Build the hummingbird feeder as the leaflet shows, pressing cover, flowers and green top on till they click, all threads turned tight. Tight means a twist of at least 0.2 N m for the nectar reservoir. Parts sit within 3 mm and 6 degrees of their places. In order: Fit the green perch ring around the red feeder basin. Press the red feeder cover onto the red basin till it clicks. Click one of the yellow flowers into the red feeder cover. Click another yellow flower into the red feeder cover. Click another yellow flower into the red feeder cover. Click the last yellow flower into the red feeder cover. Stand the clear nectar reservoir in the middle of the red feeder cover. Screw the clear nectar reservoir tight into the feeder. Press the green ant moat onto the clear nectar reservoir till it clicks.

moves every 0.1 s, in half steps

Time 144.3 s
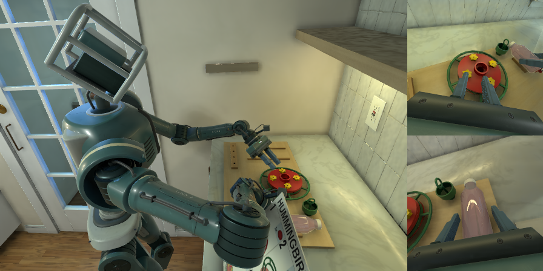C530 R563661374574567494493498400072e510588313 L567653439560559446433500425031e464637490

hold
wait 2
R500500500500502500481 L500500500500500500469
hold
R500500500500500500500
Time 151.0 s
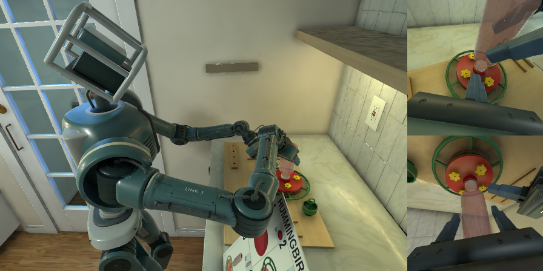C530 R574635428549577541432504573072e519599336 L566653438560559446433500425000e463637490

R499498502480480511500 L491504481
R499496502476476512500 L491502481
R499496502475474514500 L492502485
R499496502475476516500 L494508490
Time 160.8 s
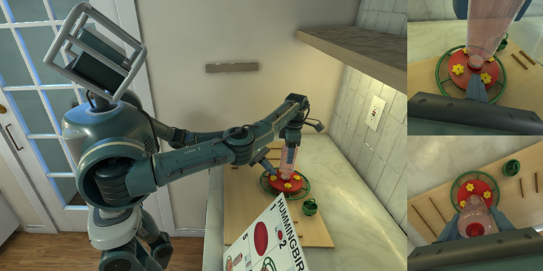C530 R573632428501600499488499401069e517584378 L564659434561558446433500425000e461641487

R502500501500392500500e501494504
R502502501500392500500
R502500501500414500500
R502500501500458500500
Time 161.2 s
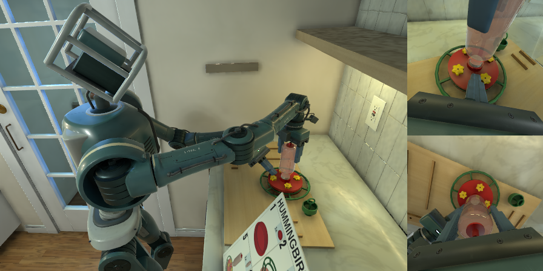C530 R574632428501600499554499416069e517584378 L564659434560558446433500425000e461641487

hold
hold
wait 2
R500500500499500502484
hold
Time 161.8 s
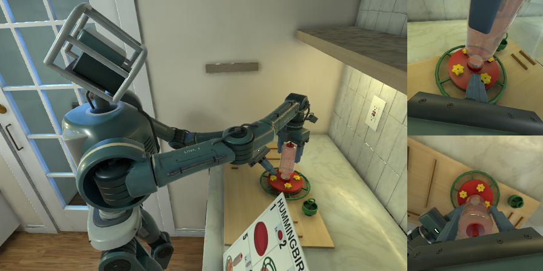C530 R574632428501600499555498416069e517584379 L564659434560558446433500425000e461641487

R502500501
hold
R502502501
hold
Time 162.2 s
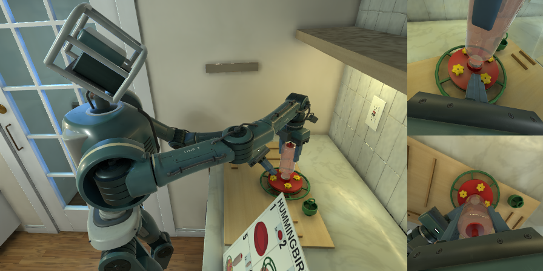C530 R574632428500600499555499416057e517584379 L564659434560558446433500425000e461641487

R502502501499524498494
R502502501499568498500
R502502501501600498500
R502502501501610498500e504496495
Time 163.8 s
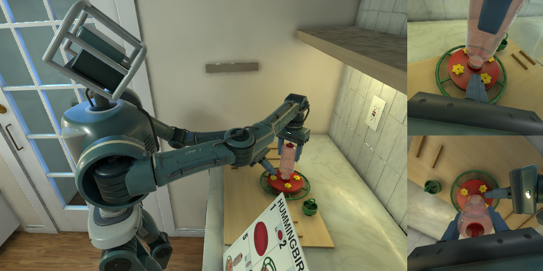C530 R574633428501600499437502578057e518585378 L564659434560558446433500425000e461640487

R502502501500610500500
R500502500500610500500
R500500500500612500500
R502500501500610500500
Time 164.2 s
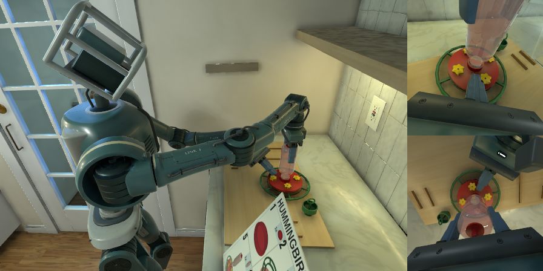C530 R574633428501600498516501599057e518585378 L564659434560558446433500425000e461640487

R502500501500610500500e496494505
R501500502500610500500
R501500502500610500500
R499500502501612498500
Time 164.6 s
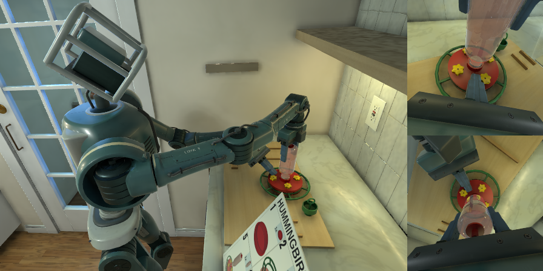C530 R574633428501600498584501554057e517585380 L564659434561558446433500425000e461641487

R500500500502610499500
R502502501502610501500e498496499
R502500501500612500500
R501500502501610498500
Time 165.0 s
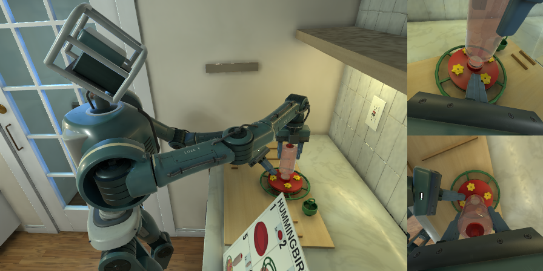C530 R573633428501600498597499474057e517584379 L564659434561558446433500425000e461641487

R502500501501584498500
R502500501500542500500
hold
hold
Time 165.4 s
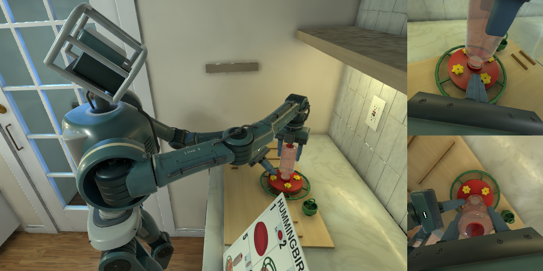C530 R574633428501600498585499448057e517585379 L564659434560558446433500425000e461641487

hold
hold
R502500501500500500512
hold
hold
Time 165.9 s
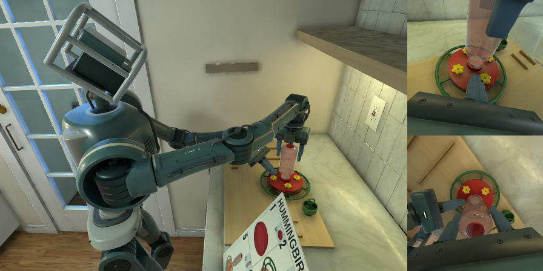C530 R574633428500600498585499448069e517585380 L564659434560558446433500425000e461641487

hold
R500502500500476500500
R500502500500432500500
R502502499500400500500
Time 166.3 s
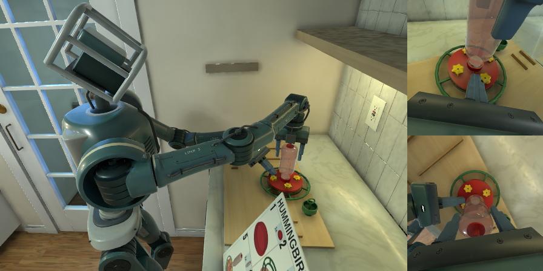C530 R574633428501600498595499469069e517585379 L564659434561558446433500425000e461641487

R502502501500390500500
R500500500499390502500e499494502
R500500500499390502500
R502500501500390500500
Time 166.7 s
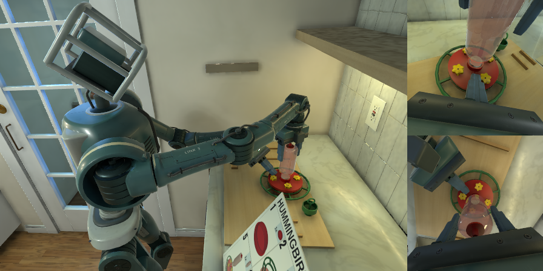C530 R574633428501600498592500540069e517584379 L564659434560558446433500425000e461641487

R502502501500390500500
R502502501500390500500
R500502500499388502500
R500500500498390501500e498492501
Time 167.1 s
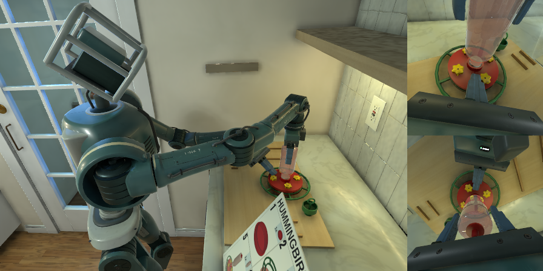C530 R574633428501600499521501598069e517585379 L564659434561558446433500425000e461641487

R502500501500390500500
R502500501500390500500
R501504498499390502500
R502502501499390502500
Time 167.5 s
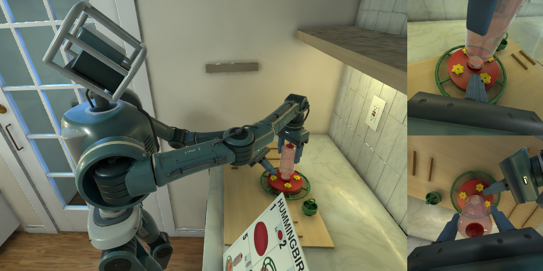C530 R574633428501600499442502581069e517585378 L564659434561558446433500425000e461641487

R502500501500390500500
R500500500500390500500
R500500500498390499500e501494498
R502502501498390499500
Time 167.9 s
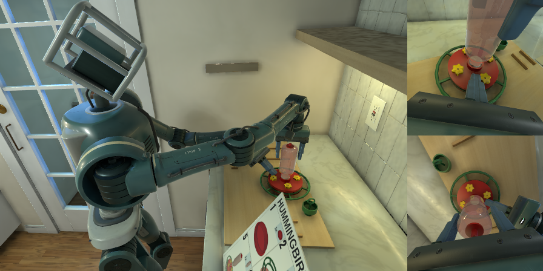C530 R573633428501600498401501512069e518584378 L564659434561558446433500425000e461641487

R502500501499390502500
R502502501499390502500
R502502501500390500500
R500502500500390500500
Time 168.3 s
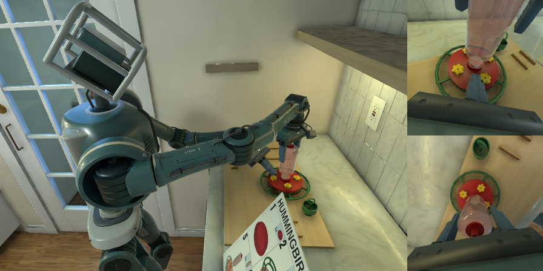C530 R574633428501600499424500435069e517585378 L564659434561558446433500425000e461641487

R500500500499390502500e498494501
R502500501499390502500
R502500501500390500500
R502500501500390500500
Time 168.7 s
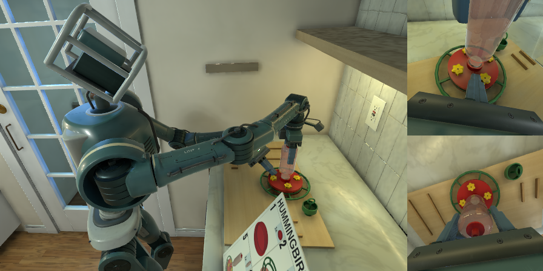C530 R574633428501600499497499400069e517584379 L564659434560558446433500425000e461641487

R502502499500390500500
R500502500500414500500
R500502500500458500500
hold
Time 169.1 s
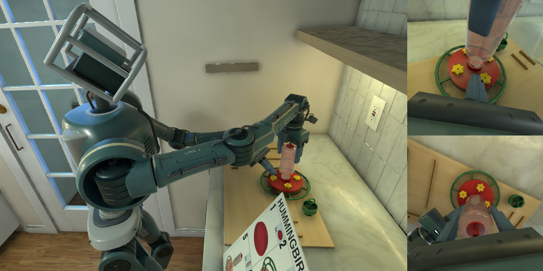C530 R573633428501600499554498416069e518585378 L564659434560558446433500425000e461641487

hold
hold
hold
R504500501500500500484
hold
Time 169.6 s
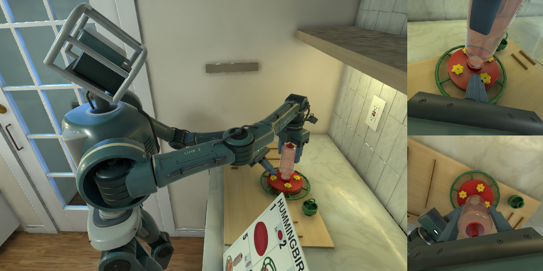C530 R574633428501600499554498416059e517585378 L564659434560558446433500425000e461641487

hold
R502502501500508500500
R502502501500546500500e501492504
R502502501500588500494
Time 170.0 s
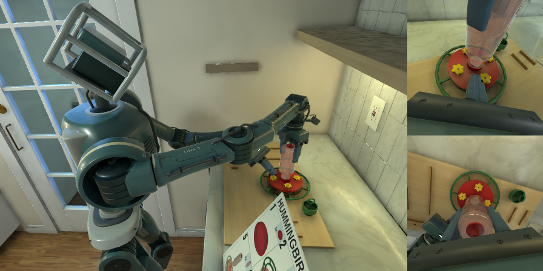C530 R574633428501600499533498406057e517584379 L564659434560559446433500425000e461641487

R502502501500606500500
R502502501500610500500
R502502501500610500500
R502502501501610498500
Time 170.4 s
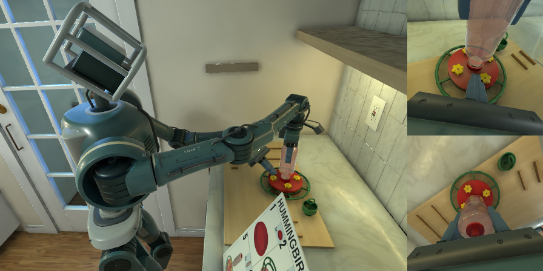C530 R574633428501600498453499412057e517584380 L564659434560558446433500425000e461641487

R502502501501610498500
R504502501501612498500e501494504
R504502501501612498500
R504502501501610498500
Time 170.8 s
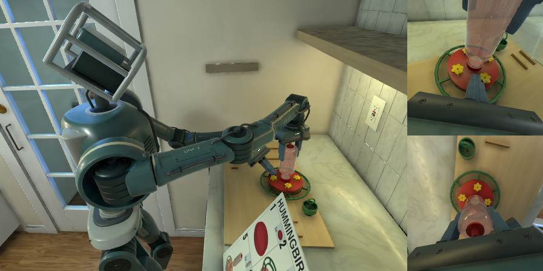C530 R574633428501600498406500466057e517584379 L564659434561558446433500425000e461641487

R504502501501610498500
R502502501501610498500
R502502501501610498500
R504502501501610498500e501494502
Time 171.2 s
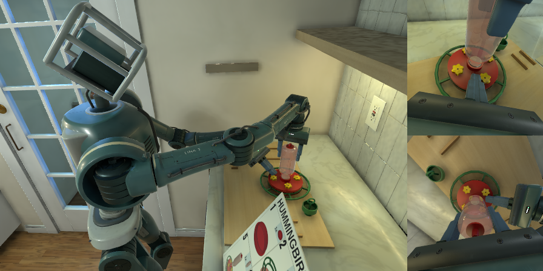C530 R574633428500600499417501556057e517585379 L564659434561558446433500425000e461641487

R504502501499612498500
R504500501499610498500
R504500501499610498500
R502502499499610498500
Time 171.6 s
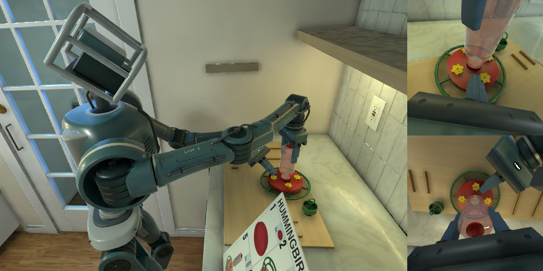C530 R574633428501600499485501599057e517585380 L564659434561558446433500425000e461641487

R502502499499610498500
R502502499500612500500
R502500499498612499500e497496503
R500500500498610499500
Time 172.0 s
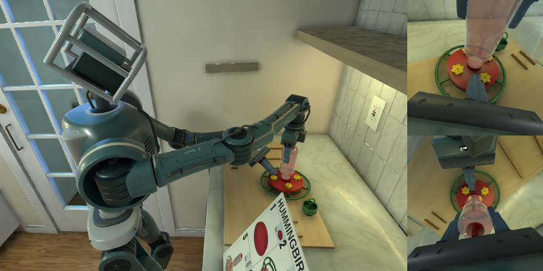C530 R574634428501600499564500577057e517585380 L564659434561558446433500425000e461641487

R501500498498610499500
R501500498498610499500
R501500498498610499500
R500500500498612499500e498496501
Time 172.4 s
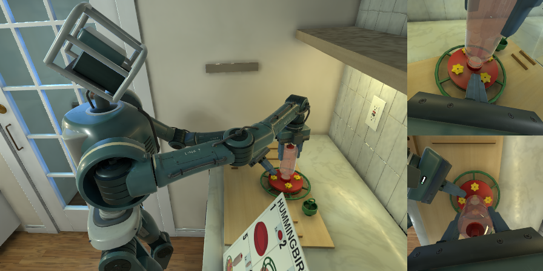C530 R574634428501600499600499505057e517586379 L564659434561558446433500425000e461641487

R500500500500610500500
R500500500500604500500
R500500500500564500500
R500500500499522502500
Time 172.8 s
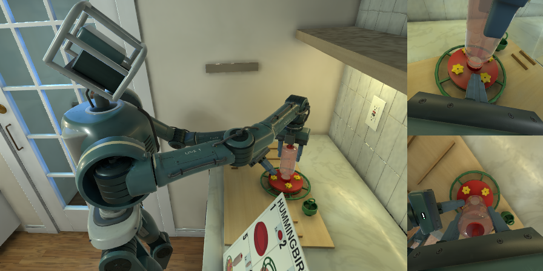C530 R574634428501600499586498448057e517586379 L564659434561558446433500425000e461640487

hold
hold
hold
R500500500500500500512
hold
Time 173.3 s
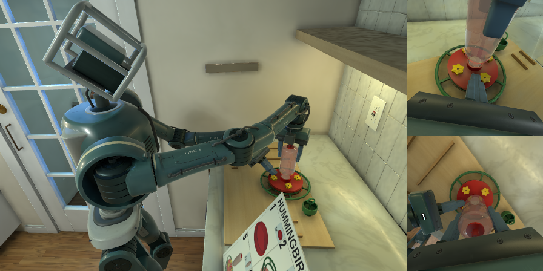C530 R574634428501600499585498448059e517586379 L564659434560558446433500425000e461640487

R500500500
R500500500499500502500
R500502500499476502500
R502502501500430500500
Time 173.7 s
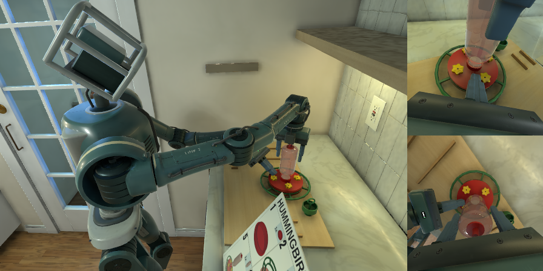C530 R574634428501600499589499454069e517585379 L564659434561558446433500425000e461640487

R502502501500400500500
R502500501499392502500e499492502 Le500502500
R500502500498390501500
R502500501498390499500
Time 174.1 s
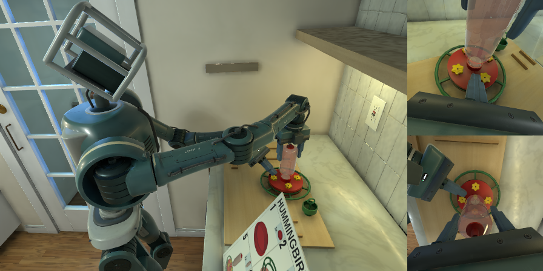C530 R574634428501600498598500520069e517585380 L564659434561558446433500425000e461641487

R502500501500390500500
R502500499499390502500
R500502500499390502500
R499502502499390502500
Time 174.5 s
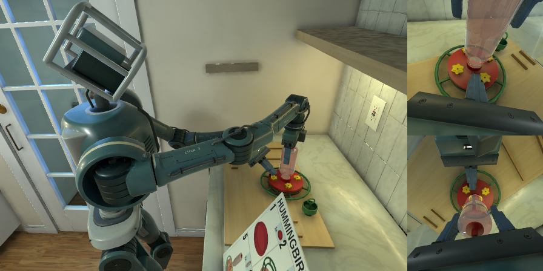C530 R574634428501600498542501591069e517585380 L564659434560558446433500425000e461641487

R502502499500390500500e502492499
R502500501500390500500
R501500498499390502500
R500502500499390502500
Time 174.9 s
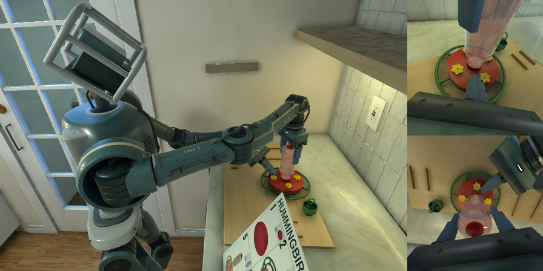C530 R574633428501600498461502592069e517584379 L564659434560558446433500425000e461641487

R502502501500390500500
R502500501500390500500
R500502500499390502500
R499502502498390501500
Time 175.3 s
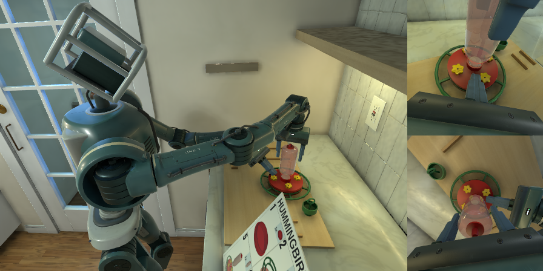C530 R574634428501600499406501533069e517585379 L564659434561558446433500425000e461641487

R502500501500390500500e501494502
R502500501500390500500
R502500499500390500500
R500502500499390502500
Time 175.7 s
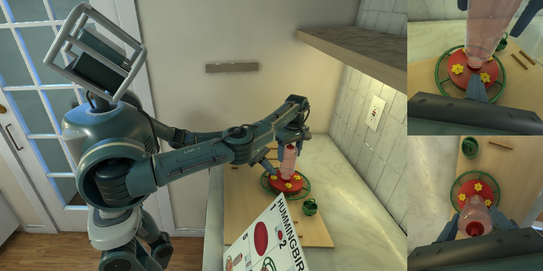C530 R574633428501600499412500452069e517585379 L564659434561558446433500425000e461641487

R500502500499390502500
R501502502500390500500
R502502501500390500500e499494496
R502502501500390500500
